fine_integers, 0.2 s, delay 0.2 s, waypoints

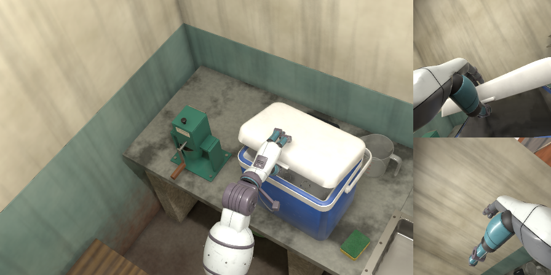R 527 57 932, 32 95 5, 95 -32 5, 119, tips 21 -14 152, 30 130 154, 6 130 155. L 505 633 401, 72 2 -69, -68 -15 -72, 66, tips 21 -13 153, 30 -100 155, 6 -100 155. Camera -228 166 1677, 41 45 -79, 57 -81 -16
52692,5656,93166,-13863,-10508,-15042,11900,2128,-1355,15192,2995,12956,15361,573,13024,15452,50529,63311,40121,-18923,16174,-7922,6617,2103,-1310,15336,3004,-9962,15486,569,-9972,15482

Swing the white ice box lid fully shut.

52722,5626,93151,-13865,-10497,-15049,11900,2124,-1353,15192,2996,12954,15362,572,13023,15453,48929,63337,36850,-18514,14851,-7901,7494,2203,-710,15336,3004,-10562,15486,569,-10572,15482
